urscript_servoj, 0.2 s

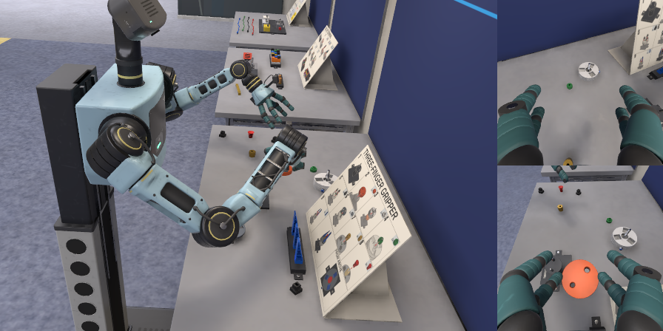R joints 49 10 -47 93 69 -77 60, 473 115 178, 2 73 -69, 100 -3 0, 76, tips 19 -46 131, 19 46 131, -19 35 132, -19 -35 132. L joints -11 47 35 121 74 -76 72, 477 389 210, 70 -31 -64, -41 -91 0, 110, tips 19 63 131, 19 -63 131, -19 -63 131, -19 63 131. Torso joints 734. Base. Camera 341 -1059 837, 2 87 -50, 100 1 6
servoj([0.8515, 0.1698, -0.8128, 1.6169, 1.2035, -1.3491, 1.0433]) # right
rq_move(82) # right
set_thumb([0.019, -0.046, 0.131]) # right
set_index([0.019, 0.046, 0.131]) # right
set_middle([-0.019, 0.035, 0.132]) # right
set_ring([-0.019, -0.035, 0.132]) # right
servoj([-0.1987, 0.8236, 0.6035, 2.1169, 1.2882, -1.3285, 1.2643]) # left
rq_move(3) # left
set_thumb([0.019, 0.063, 0.131]) # left
set_index([0.019, -0.063, 0.131]) # left
set_middle([-0.019, -0.063, 0.131]) # left
set_ring([-0.019, 0.063, 0.131]) # left
set_torso([0.734])
set_base([0.000, 0.000, 0.0000])

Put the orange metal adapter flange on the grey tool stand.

servoj([0.8808, 0.0824, -0.8571, 1.4437, 1.3696, -1.4389, 0.7069]) # right
set_index([0.019, 0.046, 0.132]) # right
set_middle([-0.019, 0.022, 0.130]) # right
set_ring([-0.019, -0.022, 0.130]) # right
set_index([0.019, -0.063, 0.132]) # left
set_middle([-0.019, -0.063, 0.132]) # left
set_ring([-0.019, 0.063, 0.132]) # left
